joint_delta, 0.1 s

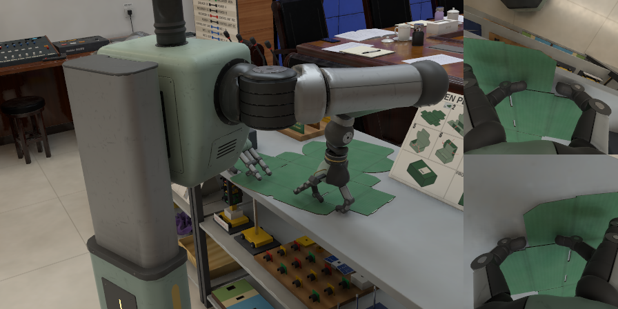R joints 87 34 -112 106 -60 -6 74, 473 -122 5, 1 13 -99, 8 99 13, 44, tips 0 -32 130, 23 103 129, 0 29 130, -23 103 129. L joints 91 45 -116 101 -58 1 50, 502 226 6, -1 -14 -99, 8 99 -14, 44, tips 0 33 130, 23 -103 129, 0 -29 130, -23 -103 129. Torso joints 734. Base. Camera -689 -826 738, 68 62 -38, 65 -75 -7

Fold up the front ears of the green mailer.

R496493502495502500502501t500500501i500499500m500499500r500499500 L497496503501501499504500t500500500i500501500m500500501r500501500 B500500500
